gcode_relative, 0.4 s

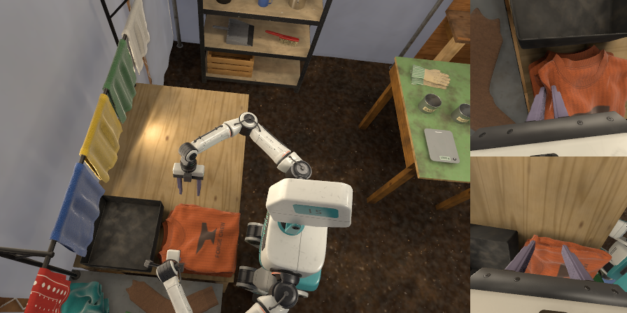R 501 -117 935, -4 30 -95, -99 -13 0, 70. L 479 185 858, 4 -26 -97, 13 -96 26, 16. Base. Camera 267 355 2304, 4 -45 -89, -98 -20 6

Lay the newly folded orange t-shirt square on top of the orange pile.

T2 G91 G1 X0.2 Y-3.2 Z0.8 A-1.3 B-0.2 C0.1 S12.2
